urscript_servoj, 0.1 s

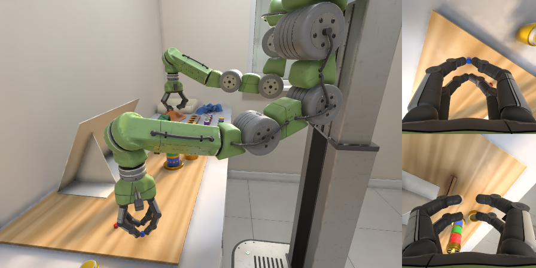R joints 10 3 81 33 68 -157 -150, 544 -277 1000, 0 0 -100, -88 -47 0, 22, tips 18 -19 130, 18 19 130, -18 19 130, -18 -19 131. L joints 24 -15 71 47 134 128 -41, 465 369 854, 0 0 -100, 87 49 0, 7, tips 18 11 146, 18 -12 146, -18 -6 147, -18 6 147. Torso joints 716. Base. Camera 238 777 1260, 15 -93 -34, -99 -16 -2
servoj([0.1733, 0.0495, 1.4062, 0.5703, 1.1868, -2.7394, -2.6149]) # right
rq_move(210) # right
set_thumb([0.018, -0.019, 0.130]) # right
set_index([0.018, 0.019, 0.130]) # right
set_middle([-0.018, 0.019, 0.130]) # right
set_ring([-0.018, -0.019, 0.131]) # right
servoj([0.4212, -0.2705, 1.2408, 0.8199, 2.3403, 2.2416, -0.7133]) # left
rq_move(240) # left
set_thumb([0.018, 0.011, 0.146]) # left
set_index([0.018, -0.012, 0.146]) # left
set_middle([-0.018, -0.006, 0.147]) # left
set_ring([-0.018, 0.006, 0.147]) # left
set_torso([0.716])
set_base([0.000, 0.000, 0.0000])

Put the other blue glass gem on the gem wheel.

set_thumb([0.018, -0.019, 0.131]) # right
set_middle([-0.018, 0.019, 0.131]) # right
servoj([0.2999, -0.2857, 1.3004, 0.8196, 2.2900, 2.3182, -0.7208]) # left
rq_move(255) # left
set_thumb([0.018, 0.006, 0.144]) # left
set_index([0.018, -0.005, 0.143]) # left
set_middle([-0.018, 0.004, 0.143]) # left
set_ring([-0.018, -0.003, 0.143]) # left
